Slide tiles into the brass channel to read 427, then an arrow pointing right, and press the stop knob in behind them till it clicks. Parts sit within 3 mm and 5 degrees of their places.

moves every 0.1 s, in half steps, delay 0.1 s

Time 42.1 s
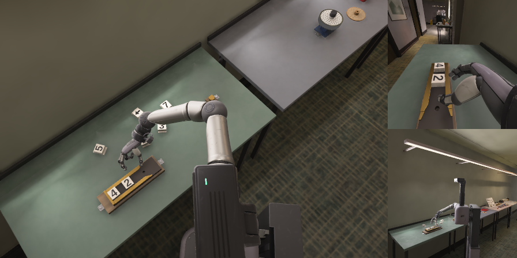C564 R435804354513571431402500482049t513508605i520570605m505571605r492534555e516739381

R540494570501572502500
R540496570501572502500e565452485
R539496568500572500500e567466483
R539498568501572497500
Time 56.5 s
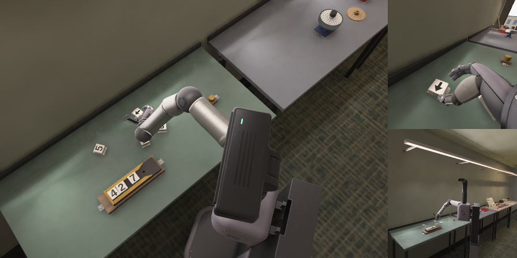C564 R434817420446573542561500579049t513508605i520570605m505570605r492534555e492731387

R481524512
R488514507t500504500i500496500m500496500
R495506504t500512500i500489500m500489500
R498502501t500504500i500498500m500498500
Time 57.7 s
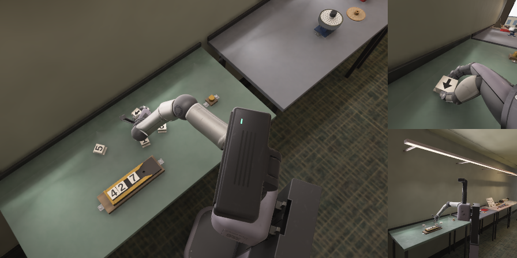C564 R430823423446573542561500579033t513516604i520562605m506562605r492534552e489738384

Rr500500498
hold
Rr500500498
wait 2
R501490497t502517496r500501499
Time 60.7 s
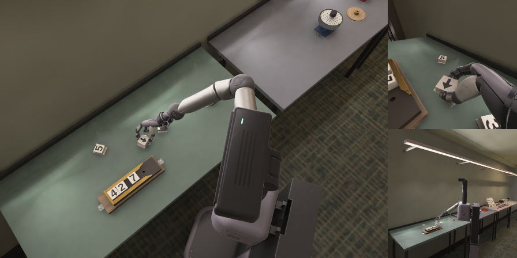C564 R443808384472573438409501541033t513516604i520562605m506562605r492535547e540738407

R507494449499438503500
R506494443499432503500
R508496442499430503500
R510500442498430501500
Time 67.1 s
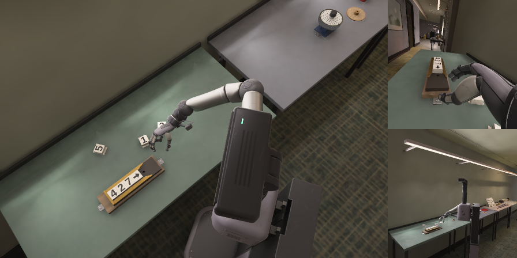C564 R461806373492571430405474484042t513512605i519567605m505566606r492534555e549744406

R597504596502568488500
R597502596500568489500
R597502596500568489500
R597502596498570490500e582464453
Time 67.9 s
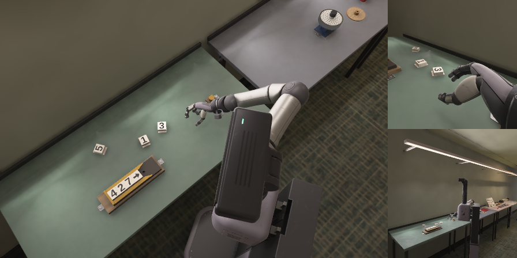C564 R496807411449575457426487566042t513512605i519567605m505566606r492534555e582728393

R592504594492568492500
R592502594491570493500
R591502592491568493500
R587502587491566495500
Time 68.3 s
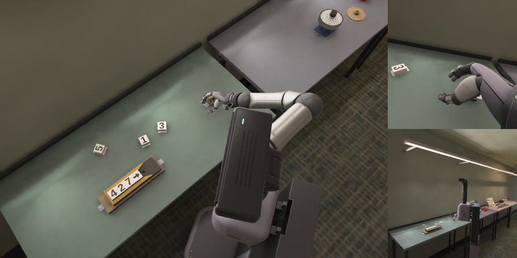C564 R512808429438575477459494591042t513512605i519567605m505566606r492534555e593730384

R576502579492558497500
R561502563495546498500
R542500543497532497500
R521500524499518498500
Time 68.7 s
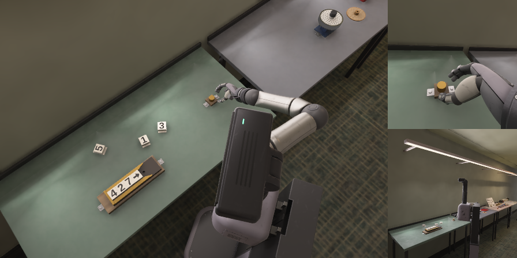C564 R525809443435576495491499600042t513512605i519567605m505566606r492534555e599737376

R506498508
R498498501500502500500
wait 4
R496500500
hold
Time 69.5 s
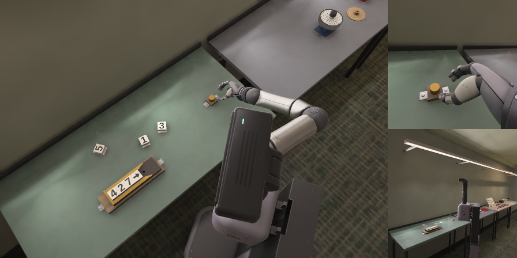C564 R526809445435576498497500600042t513512605i519567605m505566606r492534555e600739375

R496500500
hold
hold
R491504499
R482514499
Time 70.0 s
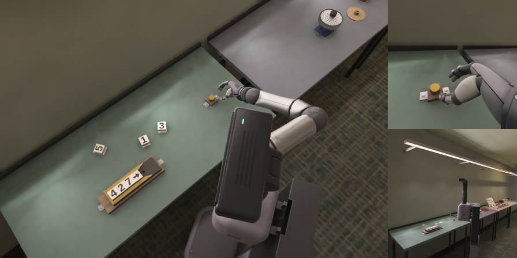C564 R526809445435576498496500600042t513512605i519567605m505566606r492534555e600739375

R471528499499502498500
R463538500
R461540499e483566505
R462538498
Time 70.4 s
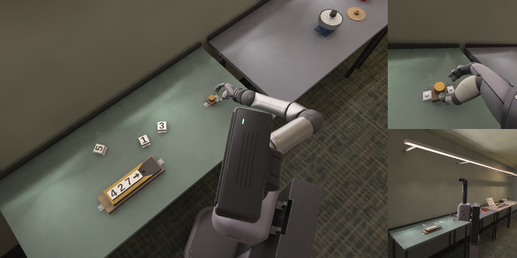C564 R521814445436577498497500600042t513512605i519567605m505566606r492534555e599746376

R473528498
R482518499t500504500i500496500m500495500
R490508498t500512500i500488500m500487500
R495504498t500512500
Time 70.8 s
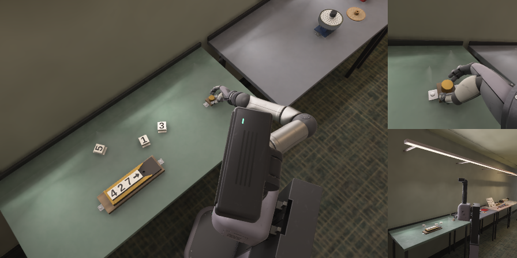C564 R517819445436577498497500600038t513513605i519565605m505564606r492534555e596754376

Rt500510500i500495500m500494500
Rt500500499i500499500m500498499
Rt500506498i500498499m500496498r500500499
Rt500511497i500494498m500492497r500500497
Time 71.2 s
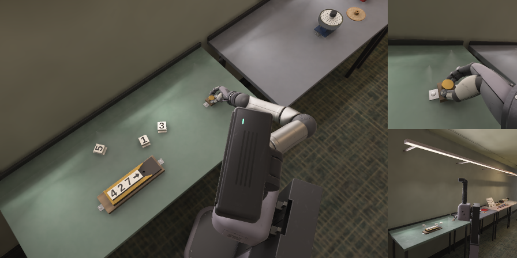C564 R517819445436577498497500600025t513520605i520557606m505557606r492534555e596755376

Rt501515496i499493498m499492497
R497498499
R497494499m499492497r500500498
R497490499r500500498
R497480499r500500498
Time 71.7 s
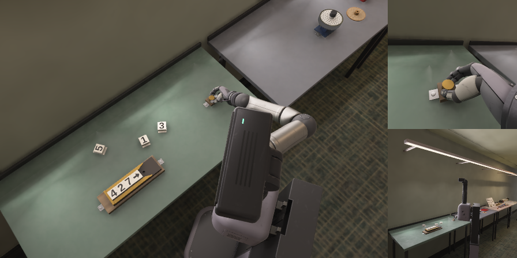C564 R517819445436577498497500600022t513521604i519556605m505556605r492534552e596755376

R497468499
R499452498r500500498
R499442498
R498446496
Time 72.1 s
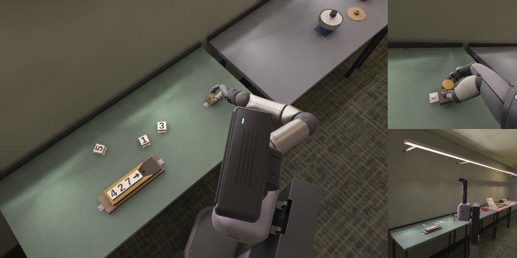C564 R517816445436577498497500600022t513521604i519556605m505556605r492534550e597751377

R497458497t500514497r500501498
R497474497
hold
hold
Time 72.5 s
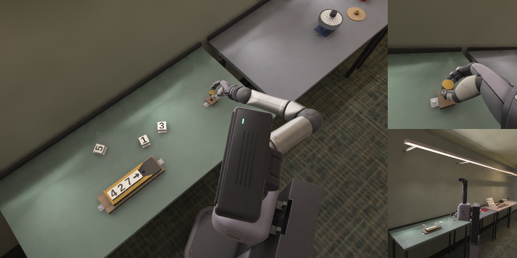C564 R517807445436577498497500600022t513521604i519556605m505556605r492535548e598745377

Rt500514496r500501499
hold
hold
hold
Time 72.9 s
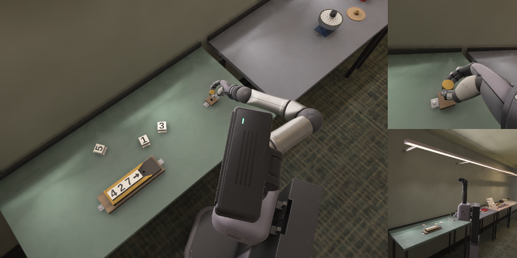C564 R517807445436577498497500600022t512521604i519556605m505556605r492536547e598745377

R500498500
hold
hold
hold
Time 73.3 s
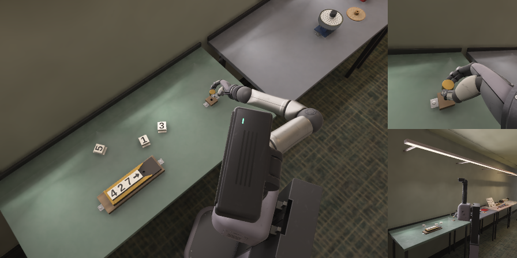C564 R517807445436577498497500600022t512521604i519556605m505556605r492536547e598745377

B500501501
B499505508
B497512520
B494522535
B492530549
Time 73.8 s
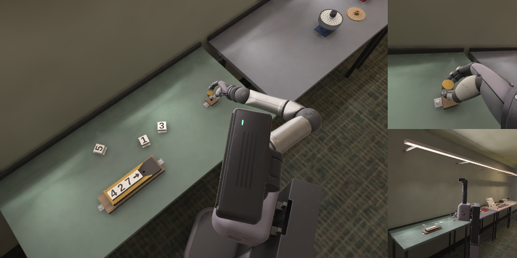C564 R513807443436577496495501600022t512521604i519556605m505556605r492536547e596745376

B490537560
B489541568
B487544573
B487545575
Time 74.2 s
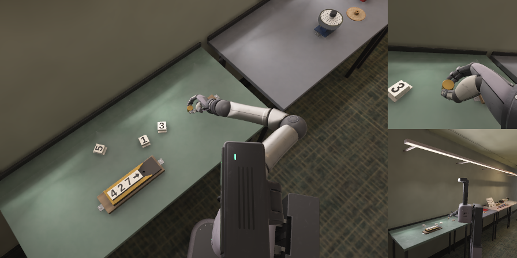C564 R488806419437577486478500598022t512521604i519556605m505556605r492536547e581745368

B487544573
B488541568
B489536560
B492529550
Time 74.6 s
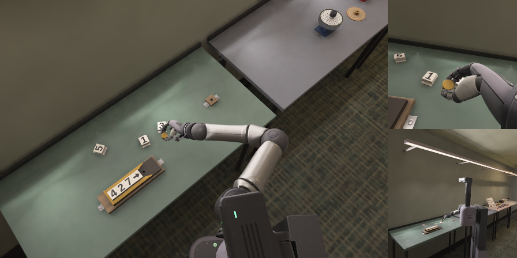C564 R465806389441577474460500592022t512521604i519556605m505556605r492536547e564745355

B494522537
B497513522
B499505508
hold
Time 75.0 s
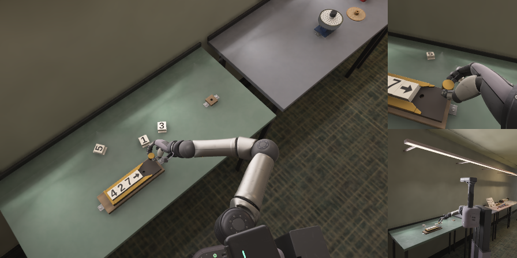C564 R453806365445577467448500585022t512521604i519556605m505556605r492536547e557745346

hold
hold
hold
hold
